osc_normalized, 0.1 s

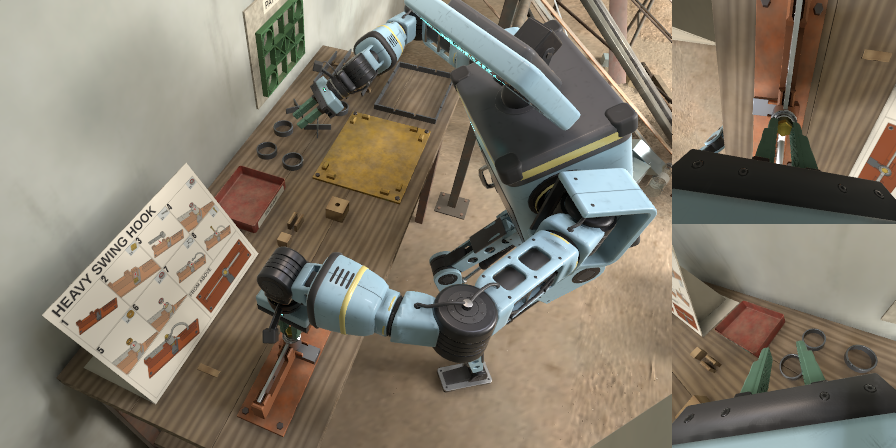R 551 -326 160, 80 14 -58, 18 -98 0, 35. L 627 285 99, 0 0 -100, 81 -59 0, 18. Base. Camera 604 755 1001, -9 -63 -77, -99 14 1

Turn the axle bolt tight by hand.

[0.000, 0.000, 0.000, 0.000, 0.000, 0.000, 0.37, 0.000, 0.000, 0.000, 0.000, -0.001, -0.319, 1.00, 0.000, 0.000, 0.000]
